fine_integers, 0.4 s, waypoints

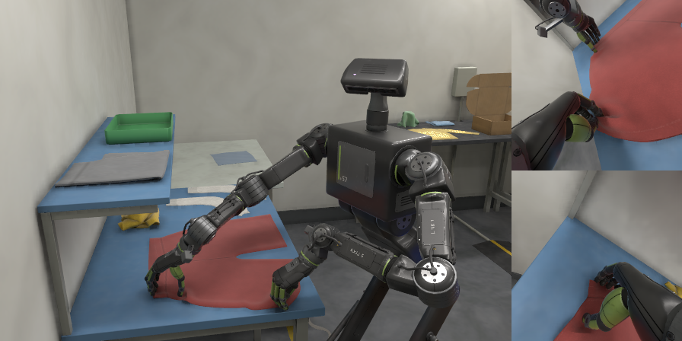R 676 -135 837, 3 -3 -100, 81 -59 4, 64, tips 15 8 124, 21 87 125, 4 87 126, -13 87 122, -28 89 109. L 406 83 836, 0 0 -100, -93 36 0, 0, tips 14 -58 116, 26 -59 125, 3 -54 123, -12 -53 122, -28 -55 109. Base. Camera 1010 967 1574, -48 -82 -31, -86 51 -1
67600,-13506,83667,27682,14071,228,6378,1533,805,12386,2083,8669,12542,422,8697,12553,-1262,8671,12177,-2755,8895,10873,40648,8306,83577,-17747,25919,-91,0,1392,-5818,11641,2626,-5893,12526,324,-5440,12311,-1217,-5331,12166,-2802,-5514,10940,0,0,0

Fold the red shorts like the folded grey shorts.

67131,-13169,83353,27707,14090,84,6602,1521,511,12415,2084,8616,12544,418,8740,12561,-1260,8689,12178,-2744,8893,10874,40655,8325,83443,-17752,25920,-57,0,2032,-7763,10252,1926,-3559,11442,446,-4723,11957,-1218,-5323,12167,-2795,-5509,10941,-2,2,1
